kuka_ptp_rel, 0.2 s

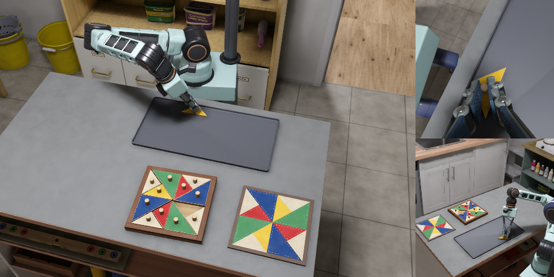R joints 75 76 117 118 142 -94 -63, 324 25 38, -22 41 -89, 89 46 0, 12. Torso joints 137. Camera 1375 163 1074, -66 -6 -75, -8 100 -1

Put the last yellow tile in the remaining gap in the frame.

PTP_REL {A1 -0.06, A2 -0.40, A3 0.51, A4 -0.46, A5 0.53, A6 -0.37, A7 0.09}
GRIP(0.0)
